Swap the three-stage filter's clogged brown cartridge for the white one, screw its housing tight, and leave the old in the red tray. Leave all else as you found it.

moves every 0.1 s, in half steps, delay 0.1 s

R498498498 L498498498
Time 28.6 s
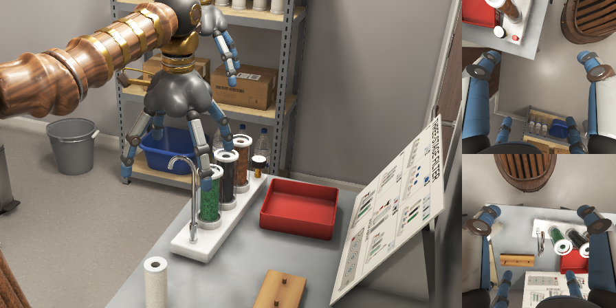C528 R478621476501600503587498550195t500390679i609500679m500609679r391500679e419559388 L487615587507600496424503435195t500610679i610500679m500390679r390500679e380550615

Ri503500499r497500499
Ri513500494r487500494
Ri523500489r477500489
Ri530500482r470500482
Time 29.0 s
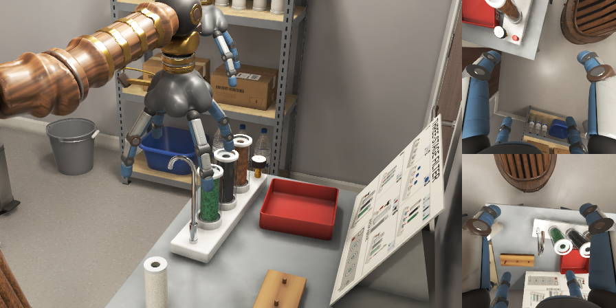C528 R479621476501600503587498550195t500390679i622500674m500609679r378500674e419559388 L487615587507600496424503435195t500610679i610500679m500390679r390500679e380550615

R496500497i521500487r479500487
Ri514500489r486500489
hold
hold
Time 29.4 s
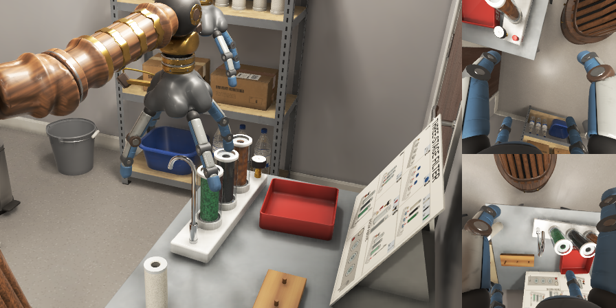C528 R478621476501600503587498550195t500390679i644500659m500609679r356500659e419559388 L487615587507600496424503435195t500610679i610500679m500390679r390500679e380550615

R494498501i501500499r499500499 L496498497500500498500t500499500i499500500m500501500r501500500
R479498514505502495500t500506500m500494500 L495502497507500487500t500494500i494500500m500506500r506500500
R461500529510502492500t500512500m500489500 L493506494512500474500t500488500i488500500m500512500r512500500e446502493
R441512539517504487500t500511500m500489500 L489506492516500461500t500489500i488500500m500512500r512500500e419492495
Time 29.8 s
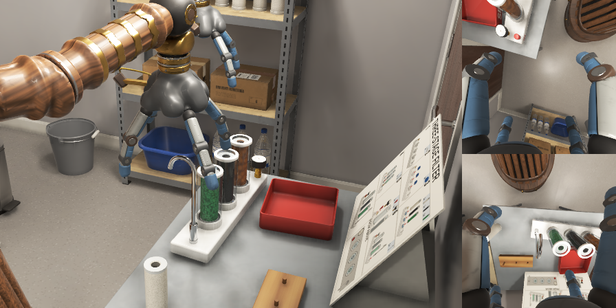C528 R475621480504600507587493549186t500397679i646500658m500603679r354500658e414561388 L487617587517599500425513435186t500603679i603500679m500397679r397500679e374551614

R429528545522504484500t500509500m500489500e423530486 L488508491520500451500t500492500i489500500m500511500r511500500e401494485
R431540547524506481500t500506500m500489500e446510464 L488510489523500448500t500495500i489500500m500511500r511500500e394500468
R438550544524506481500t500505500m500489500e460500455 L492512490524500446500t500495500i489500500m500511500r511500500e397504454
R447556538526504483500t500505500m500489500e456502464 L496512489521500449500t500494500i489500500m500511500r511500500e406508444
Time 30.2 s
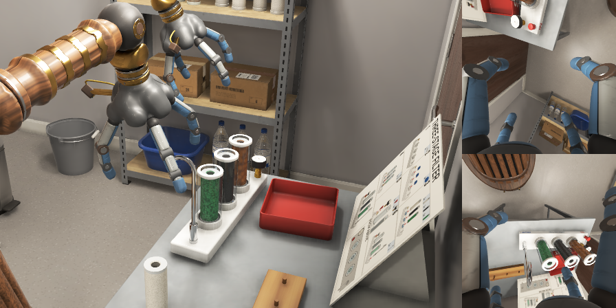C528 R461629491519595523587473542161t500408679i646500658m500589679r354500658e401565382 L486618586553584516438551441161t500593679i588500679m500412679r412500679e351550608

R455556538526504485500t500507500m500489500e456506475 L496512489518500453500t500492500i489500500m500511500r511500500e416514433
R462554535523504486500t500508500m500489500e461504482 L493510492519500457500t500492500i489500500m500511500r511500500
R468550534521504488500t500508500m500489500 L493510494516502462500t500491500i489500500m500512500r512500500
R479546532519502490500t500508500m500489500 L493508492513502466500t500491500i488500500m500512500r512500500
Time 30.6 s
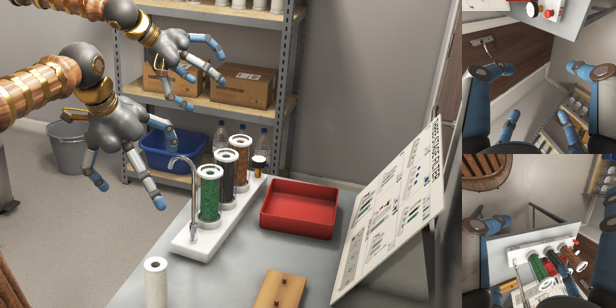C528 R453641500530587538584457533139t500417679i646500658m500575679r354500658e391566378 L486620585576560525458575449137t500583679i575500679m500426679r426500679e335553592

R485546532517502489500t500508500m500488500 L495508495512500470500t500491500i488500500m500512500r512500500e464522419
R492546531517504489500t500508500m500488500 L497508495512500472500t500491500i488500500m500512500r512500500e475518432
R510542539519504488500t500508500m500488500 L497508495511500476500t500491500i488500500m500512500r512500500e483518435
R531540547521502486500t500508500m500488500 L495508495511500478500t500489500i488500500m500512500r512500500e487518436
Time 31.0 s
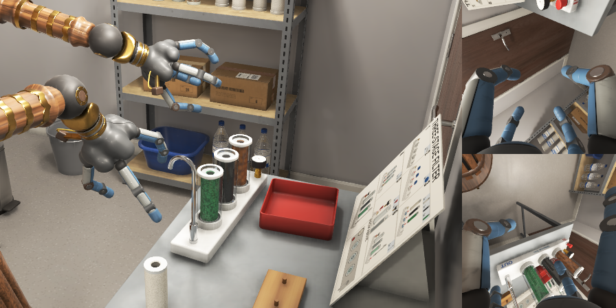C528 R453651509538579549580446524114t500427679i646500658m500561679r354500658e386569382 L486621584587540529475586456111t500571679i560500679m500440679r440500679e328558576

R537528540519502490500t500511500m500487500 L496504497507500485500t500488500i487500500m500512500r513500500e493512456
R535512526512502492500t500512500m500487500 Lt500488500i494500500m500506500r506500500
R524502511507502495500t500512500m500487500 L498498500t500487500i494500500m500506500r506500500
R510500502t500513500m500493500 Lt500487500
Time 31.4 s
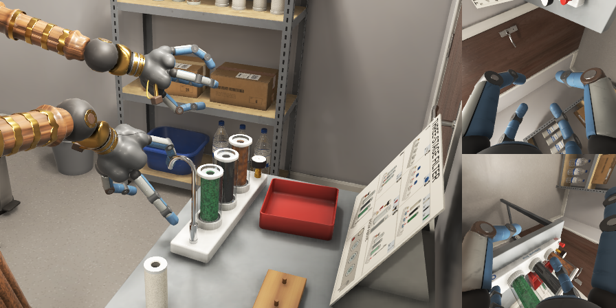C528 R460654516543571556577439518084t500442679i646500658m500545679r354500658e384572389 L486622584589534531480589459085t500555679i549500679m500451679r451500679e327559570

Rt500513499m500494499 Lt500493498i487500497m500513497r513500497
Rt500513499m500496499 Lt500498500i499500500m500501500r501500500
Rt500504499m500496499 Lt500498500
Rt500511496i496500503m500480493r504500503
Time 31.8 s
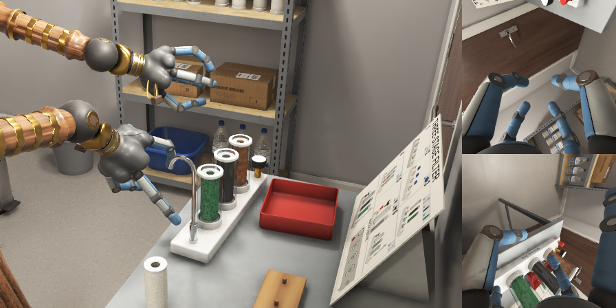C528 R460654516543571556577439517063t500456678i646500658m500539679r354500658e384572389 L486622584589534531480589459072t500548679i544500679m500456679r456500679e327559570

Rt500503500i501500500m500499500r499500500 L496498499
R496498497
Rt500500502 L495496497
Rt500505498i499500501m500492497r501500501
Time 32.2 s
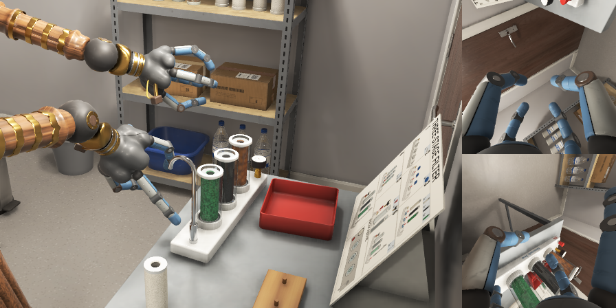C528 R460654516543571556577439517057t500460678i646500658m500536678r354500658e384572389 L486622584589534531480589459072t500546679i546500679m500454679r454500679e327559570

Rt500517492i493500506m500473487r507500506 L496498499
Rt500499501i501500500m500502501r499500500
Rt500494504m500513505r498500498
Rm500517507e522492492
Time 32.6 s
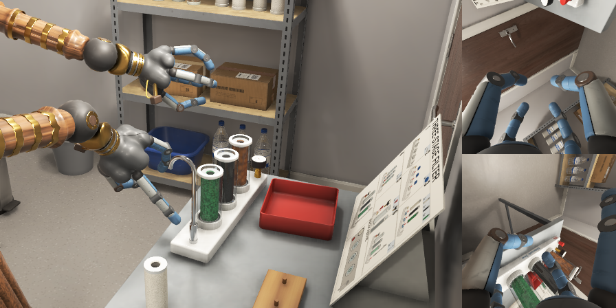C528 R460654516543571556577439517048t500464678i645500659m500531677r356500659e384572389 L486622584589534531480589459072t500546679i546500679m500454679r454500679e327559570

Rt500498501e540486486
Re546484487
Re546484487
Re548484487
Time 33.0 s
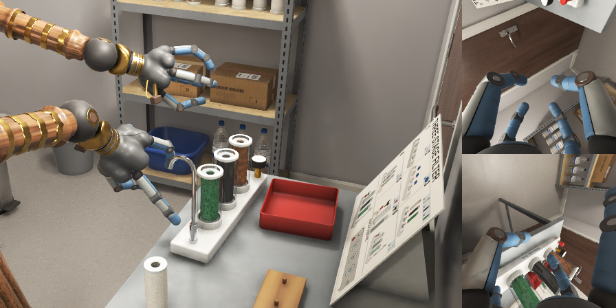C528 R460654516543571556577439517056t500462679i646500657m500538679r354500657e393569386 L486622584589534531480589459072t500546679i546500679m500454679r454500679e327559570

Re547482489
Re549480492
Re550478494
Re550478496
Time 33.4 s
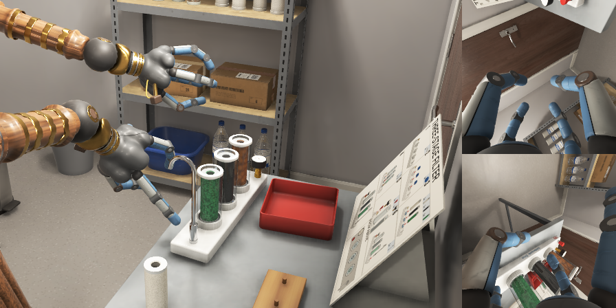C528 R460654516543571556577439517056t500462679i646500657m500538679r354500657e401566384 L486622584589534531480589459072t500546679i546500679m500454679r454500679e327559570

Re551476498
Re551476500
Re553476503
Re552474505
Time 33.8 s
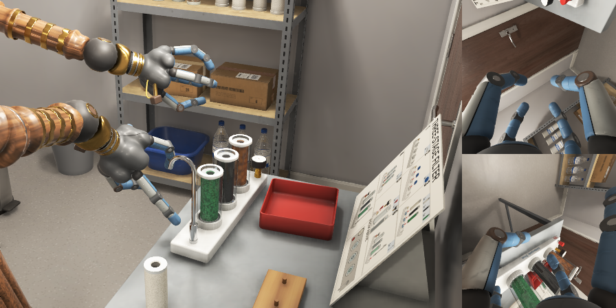C528 R460654516543571556577439517056t500462679i646500657m500538679r354500657e415560384 L486622584589534531480589459072t500546679i546500679m500454679r454500679e327559570

Re551472509
Re553470511
Re552470515
Re550470516
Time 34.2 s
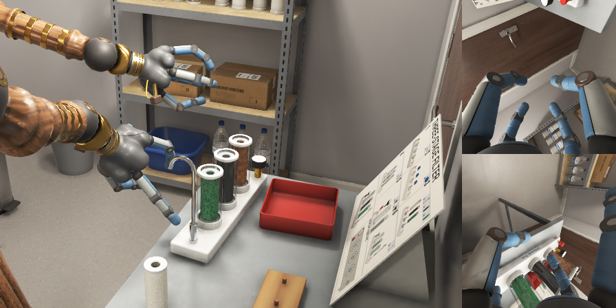C528 R460654516544570556577439517056t500462679i646500657m500538679r354500657e423555385 L486622584589534531480589459072t500546679i546500679m500454679r454500679e327559570

hold
hold
hold
hold
L498498498
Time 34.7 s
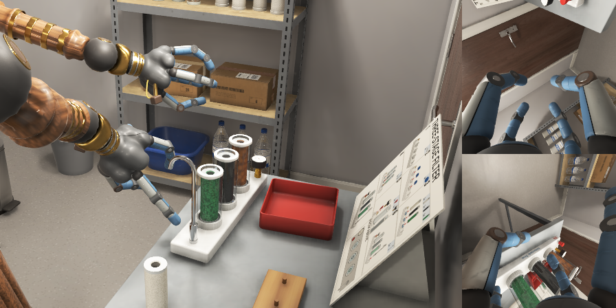C528 R460654516543571556577439517056t500462679i646500657m500538679r354500657e430551387 L486622584589534531480589459072t500546679i546500679m500454679r454500679e327559570

hold
L499500496500498500500
L499502496500496502500
L499502494500494502500e505508485
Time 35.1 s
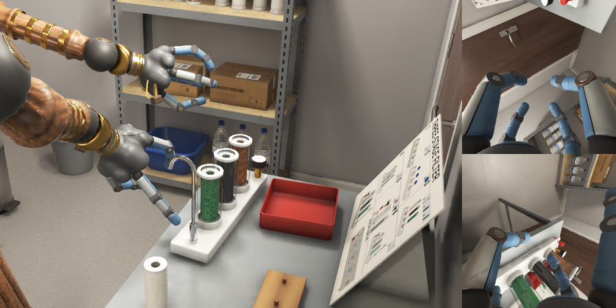C528 R460654516543571556577439517056t500462679i646500657m500538679r354500657e430551387 L486622583589534531481589459072t500546679i546500679m500454679r454500679e327559570

L500502490498494502500e505512475
L500504490498492502500e507512475
L500504488499492504500e511512476
L501506486499490504500e512514472
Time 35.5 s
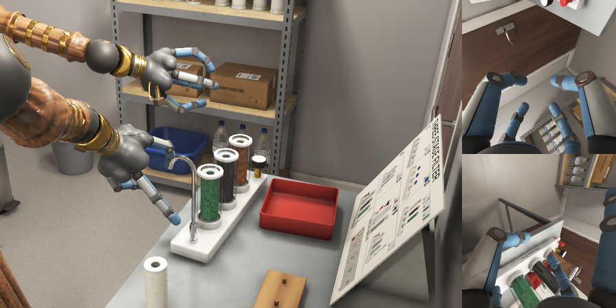C528 R460654516543571556577439517056t500462679i646500657m500538679r354500657e430551387 L486623582586536536481588457072t500546679i546500679m500454679r454500679e329562564

L503508484497488504500e515516468
L505508485497488505500e519518465
L506506483498488508500e522518464
L508506479498488510500e524518462
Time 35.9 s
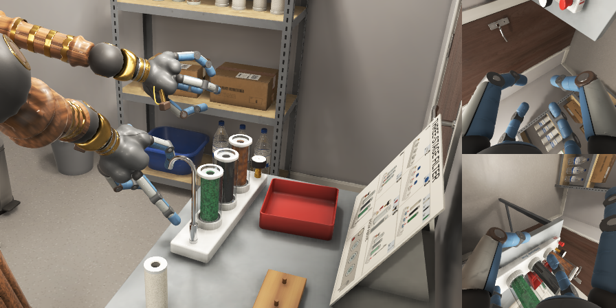C528 R460654516543571556577439517056t500462679i646500657m500538679r354500657e430551387 L487625580582539541482587454072t500546679i546500679m500454679r454500679e331564558

L510508480496488509500e529518461
L513506478496488511500e531520461
L513506476495488513500e535520460
L515504475493488513500e539518461
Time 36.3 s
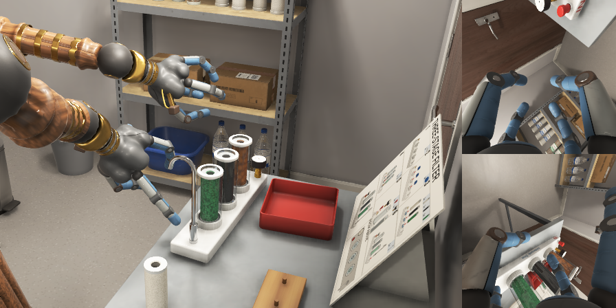C528 R460654516543571556577439517056t500462679i646500657m500538679r354500657e430551387 L490627575574547548479584450072t500546679i546500679m500454679r454500679e338569548

L520502473493490513500e543518462
L522502474495492515500e547520463
L524500472494494517500e550518465
L527496471492494517500e554516468
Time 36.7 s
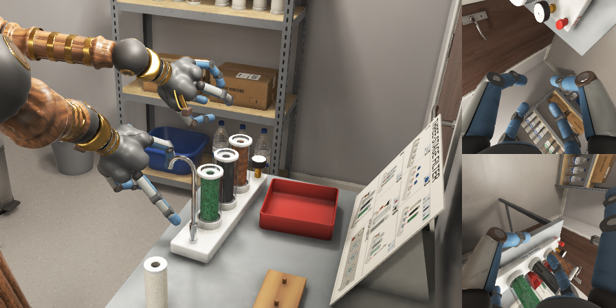C528 R460654516543571556577439517056t500462679i646500657m500538679r354500657e430551387 L495629569564557551474579445072t500546679i546500679m500454679r454500679e348573539

L528494473492496519500e557516471
L530492474492500519500e558516477
L528488475492502519500e555512481
L519490479492504517500e547508481
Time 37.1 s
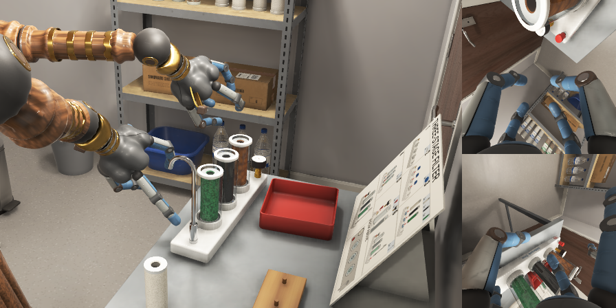C528 R460654516543571556577439517056t500462679i646500657m500538679r354500657e430551387 L501628563555568549464572440072t500546679i546500679m500454679r454500679e360576534

L508492483495504515500e534506483
L503494486497504514500e528504483
L502494488497506514500e526502483
L502494488498506512500e526502485
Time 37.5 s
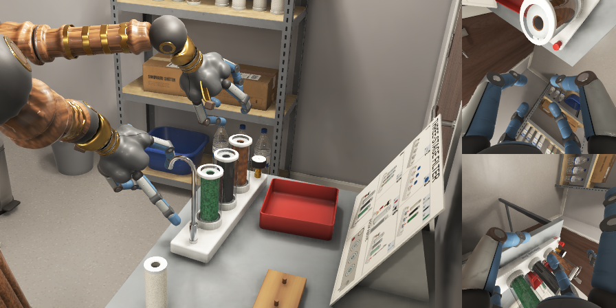C528 R460654516543571556577439517056t500462679i646500657m500538679r354500657e430551387 L503627559549575545456566439072t500546679i546500679m500454679r454500679e364577531

L504492489498508512500e525502489
L504492489498508512500e527502489
L504490493498508512500e528502492
L504490493496508511500e528504494
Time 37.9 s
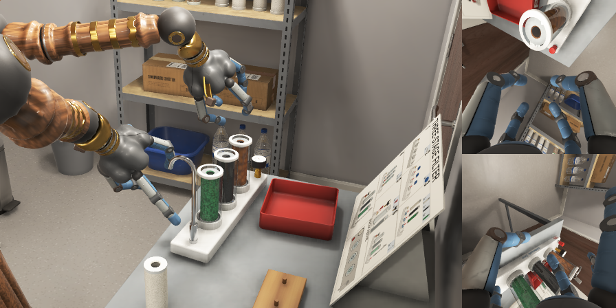C528 R460654516543571556577439517056t500462679i646500657m500538679r354500657e430551387 L504626556543581541445559441072t500546679i546500679m500454679r454500679e370577527

L506488493496508511500e527502496
L505490495498510510500e527502497
L503490496498510510500e525502499
L503490496498510510500e525502499
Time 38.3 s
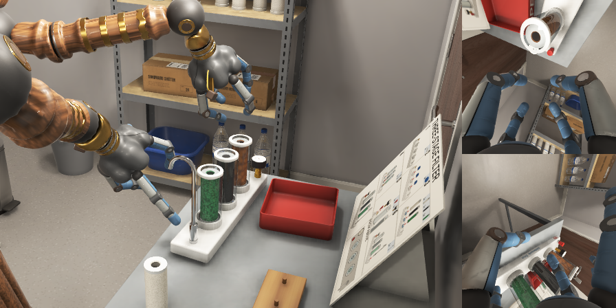C528 R460654516543571556577439517056t500462679i646500657m500538679r354500657e430551387 L506624555539584537437554444072t500546679i546500679m500454679r454500679e374577526

L502488498498510510500e524500501
L502490498498508508500e522502503
L502490500498508508500e522502504
L500490500498510508500e521502506
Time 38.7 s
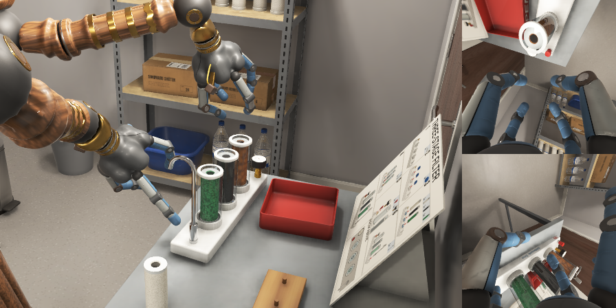C528 R460654516543571556577439517056t500462679i646500657m500538679r354500657e430551387 L507622554535588532429547448072t500546679i546500679m500454679r454500679e379578525

L500490500498510508500e519500506
L500490502499508506500e517500506
L500490502499508506500e517502508
L498492500499508506500e515502507
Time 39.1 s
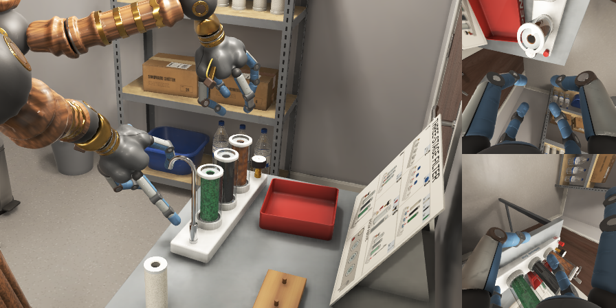C528 R460654516543571556577439517056t500462679i646500657m500538679r354500657e430551387 L507620554532590529423543453072t500546679i546500679m500454679r454500679e383578525

L500492502499506504500e514502509
L497492504499506504500e512500509
L498494502499506504500e512500509
L498496502499504504500e511500508
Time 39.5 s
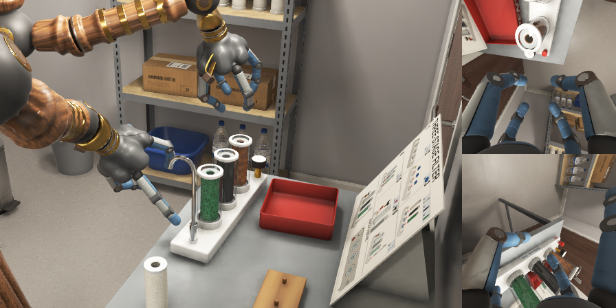C528 R460654516543571556577439517056t500462679i646500657m500538679r354500657e430551387 L507619555530591527419540457072t500546679i546500679m500454679r454500679e384578526

L498496502499504504500e511502508
L498496502500504502500
L498496500
L496496499500502500500
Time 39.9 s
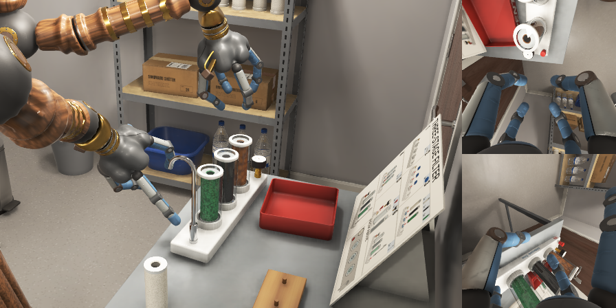C528 R460654516543571556577439517056t500462679i646500657m500538679r354500657e430551387 L507618555529592526417537460072t500546679i546500679m500454679r454500679e386578526

hold
hold
L498500500500502502500
L499500496503514505500
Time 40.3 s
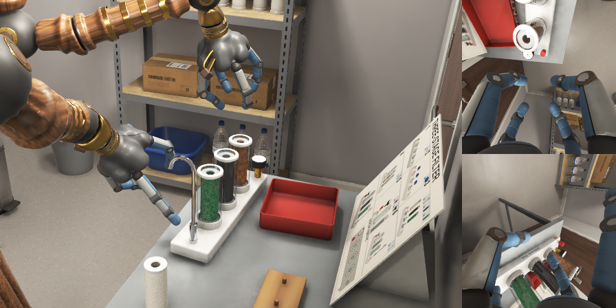C528 R460654516543571556577439517056t500462679i646500657m500538679r354500657e430551387 L507618555529592525416537460072t500546679i546500679m500454679r454500679e386578526

L500502492506528509500
L500502488509542514500
L501502484510554519500
L500504482512560521500
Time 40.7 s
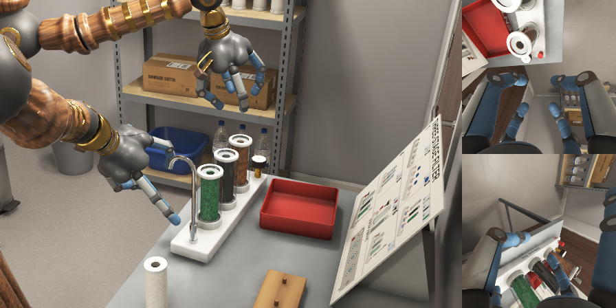C528 R460654516543571556577439517056t500462679i646500657m500538679r354500657e430551387 L507619553527593524408532480072t500546679i546500679m500454679r454500679e387578529

L499504484512562521500
L501502484510562520500
L501500486508562518500
L501502486508564518500
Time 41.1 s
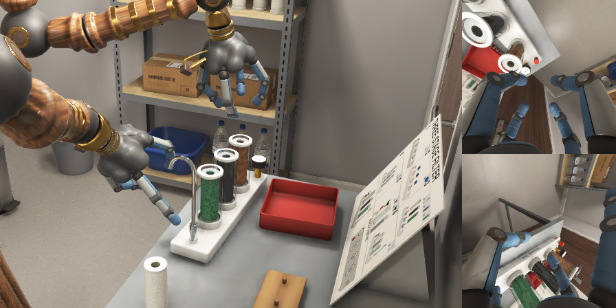C528 R460654516543571556577439517056t500462679i646500657m500538679r354500657e430551387 L508620549522595520407515534072t500546679i546500679m500454679r454500679e391578537

L501502486508564518500
L499500484507564518500
L501500486507564516500
L501502484507564516500
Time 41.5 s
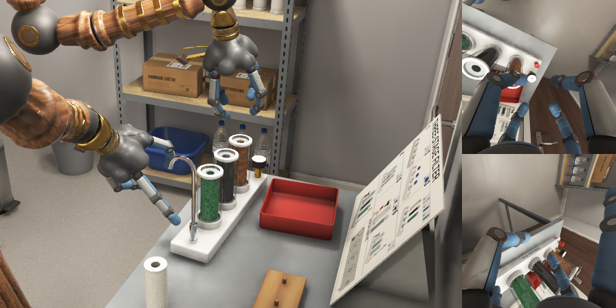C528 R460654516543571556577439517056t500462679i646500657m500538679r354500657e430551387 L508621546518597516434500575072t500546679i546500679m500454679r454500679e395578542

L501500484505564515500e522496533
L501500486505564513500e522496533
L499500487505564513500e522496533
L499500485503566513500
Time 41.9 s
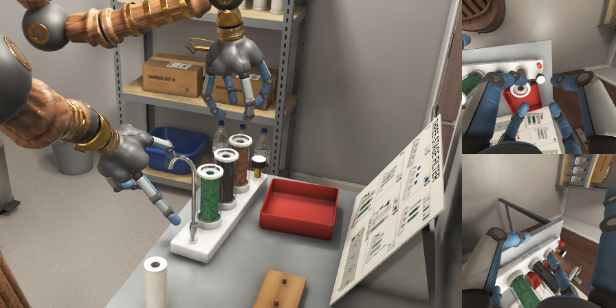C528 R460654516543571556577439517056t500462679i646500657m500538679r354500657e430551387 L509621543515598513472491596072t500546679i546500679m500454679r454500679e398577546

L500500488501566513500
L499502485501564513500
L501500486502564511500
L501500484500566510500
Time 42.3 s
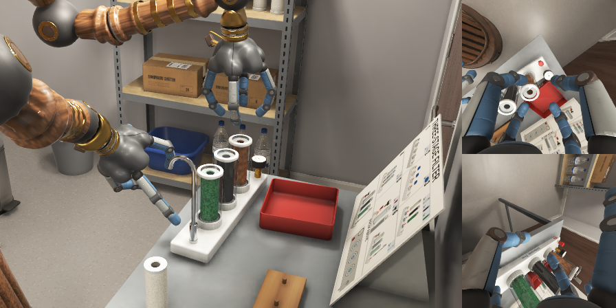C528 R460654516543571556577439517056t500462679i646500657m500538679r354500657e430551387 L509622539510599509530489595072t500546679i546500679m500454679r454500679e403576553

L501500484500566510500e529488545
L501502484500566510500e529486547
L501502486498566508500e528484541
L499502484496566507500
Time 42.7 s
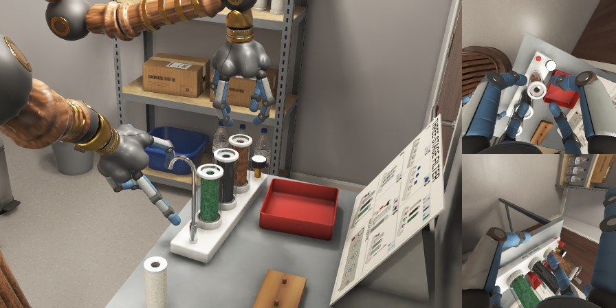C528 R460654516543571556577439517056t500462679i646500657m500538679r354500657e429551387 L510623535505600505574492567072t500546679i546500679m500454679r454500679e409573562

L499504484496564507500
L501506486496562507500
L500508488497558505500
L500508492495546503500
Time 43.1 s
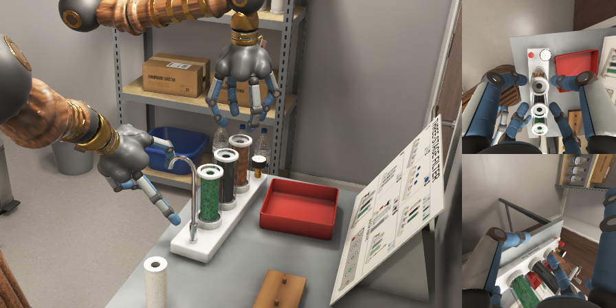C528 R460654516543571556577439517056t500462679i646500657m500538679r354500657e429551387 L511624532501600502597498524072t500546679i546500679m500454679r454500679e414570570

L497506493495530503500e520486533
L496502497498516502500
hold
hold
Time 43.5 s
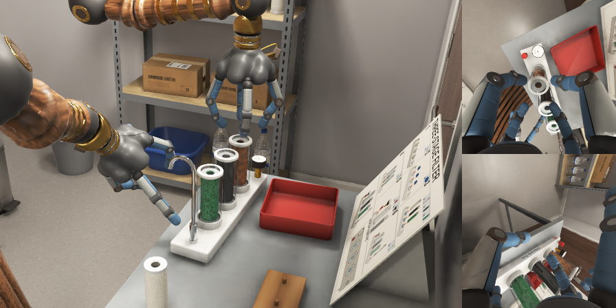C528 R460654516543571556577439517056t500462679i646500657m500538679r354500657e430551387 L511626531499600500600501503072t500546679i546500679m500454679r454500679e416568574

hold
hold
R514506491e509492504 L495518497e505492513
R528514485498500498500 L493536496e504490521
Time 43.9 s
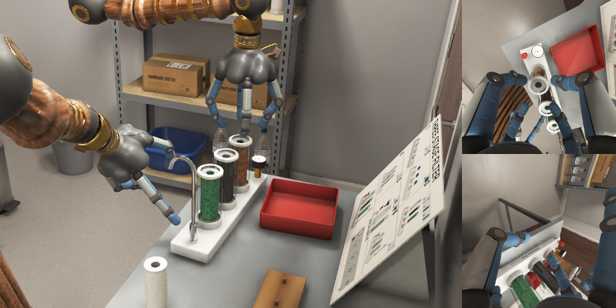C528 R460654516543571556577439517056t500462679i646500657m500538679r354500657e430551387 L511626531500600499600501504072t500546679i546500679m500454679r454500679e416568575

R521520488 L494540501502500498500e501496513
R508522493 L496534499e500500502
R500520498 L496528497
R498518498 L494522499
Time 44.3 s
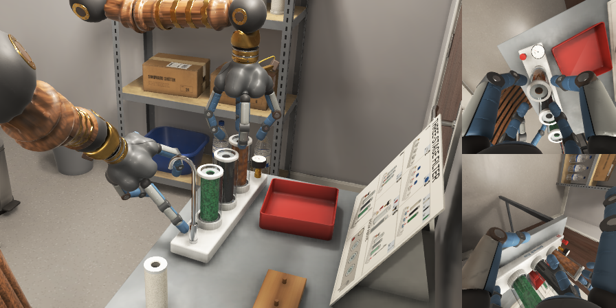C528 R465659514544571556577438518056t500462679i646500657m500538679r354500657e429552388 L510635531500600500600500504072t500546679i546500679m500454679r454500679e416568576

R496514497r501499502 L496512499
Rr502497502
Rr501496502
Rr501495501
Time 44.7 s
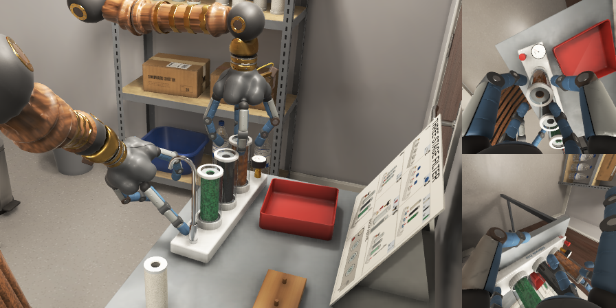C528 R465661514545571554576438519056t500462679i646500657m500538679r354503657e429552390 L510638531500600500600500504072t500546679i546500679m500454679r454500679e415568576

Rr501494501
Rr503494503
Rr504494503
Rr503494502 L498496498
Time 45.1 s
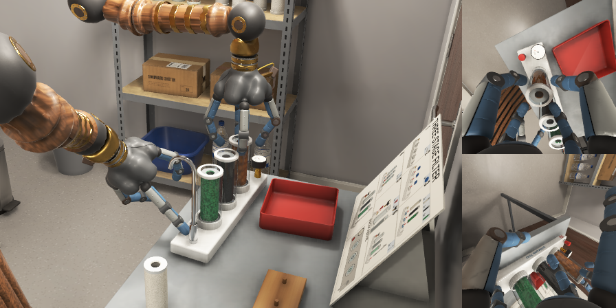C528 R465661514545572553576438520056t500462679i646500657m500538679r355502658e430552390 L510637531500600500600500504072t500546679i546500679m500454679r454500679e415568576

Rr501493500
Rr500493499
Rr500493500
Rr502494502
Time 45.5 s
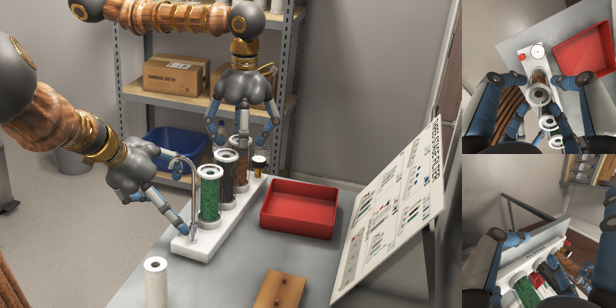C528 R465661514545572553575437520056t500462679i646500657m500538679r354501657e430552390 L510637531500600500600500504072t500546679i546500679m500454679r454500679e416568576

Rr502494502 Lt500495500i494500500m500506500r506500500
Rr501494501 L496498497t500489500i488500500m500512500r512500500
Lt500488500i487500500m500513500r513500500
Lt500498500i498500499m500502499r502500499
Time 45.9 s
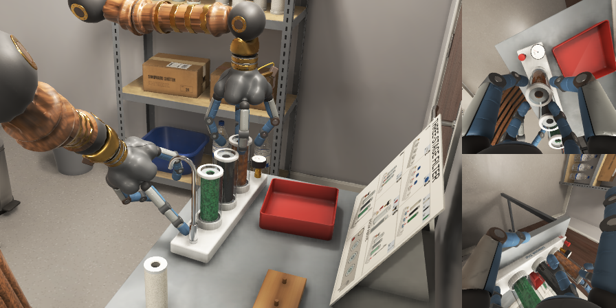C528 R465661514545572553575437520056t500462679i646500657m500538679r354500657e430552390 L510637531500600500600500504057t500538679i539500679m500461679r462500679e416568576

Lt500490495i484500493m500515493r515500493
Lt500476487i465500480m500534481r534500481
Rr502493501 Lt500465478i451500466m500548467r548500467
Li452501466r547500467
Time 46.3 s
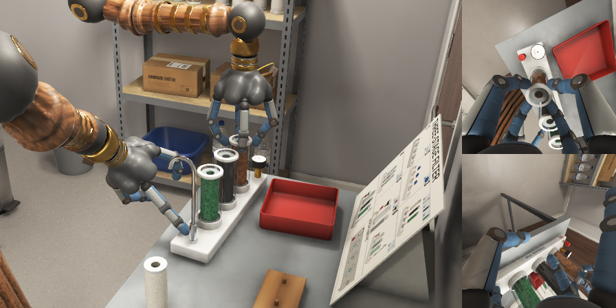C528 R465661514545572553575437521056t500462679i646500657m500538679r354500657e430552390 L510638531500600500600500504049t500535678i535500678m500466677r467500677e416568576

L496496497500492500500i452501467
Rr503494503 L496498497500480500500
Rr501494501 L496498497500464500500t500467480
Rr503494503 L496498499500448500500
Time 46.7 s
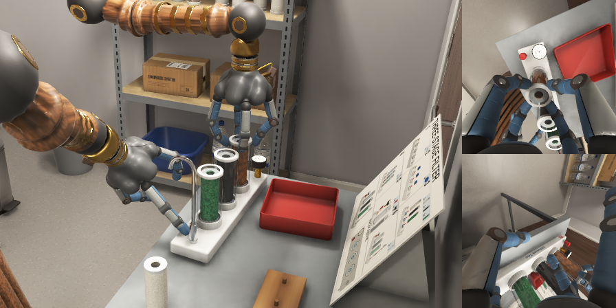C528 R465661514545572553575437521056t500462679i646500657m500538679r354500657e430552390 L510638531500600500599500511048t500534677i535501678m502467677r468498677e415569574

Rr502494502 L496498499500430498500i451497467m496546468r544503469
L496496499500410498500
Rr500494500 L496496499500400500500
L496498499500400500500
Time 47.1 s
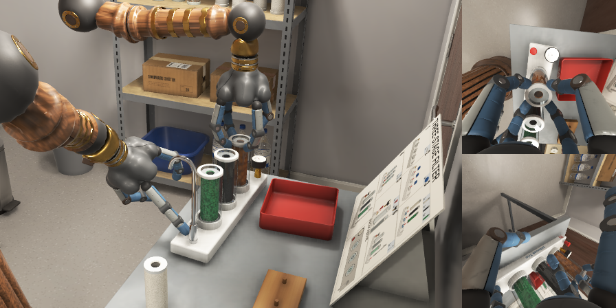C528 R465661514545572553575437521056t500462679i646500657m500538679r354500658e430552390 L510638531500600500574500567048t500534677i535501678m501467677r468499677e411573563

L496498497500400500500
Rr500495500 L496496497500398498500
L496496497500400498500
Rr500495500 L496498497500400500500m497546468r545503468
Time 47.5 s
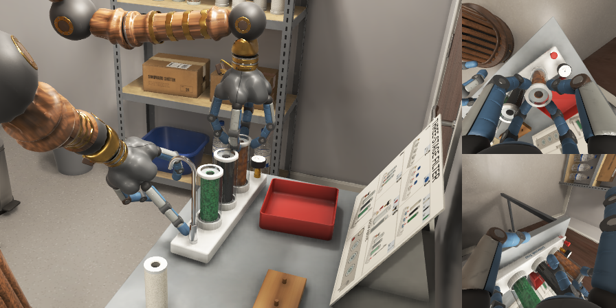C528 R465661514545572553575437521056t500462679i646500657m500538679r353500657e430552390 L510638531500600500507500600048t500534677i535500677m501467677r468499677e408575555

Rr500495500 L496498497500402500500
L496496497500404500500e504500493
Rr500495500 L496496497500404500500
L498498498500406500500
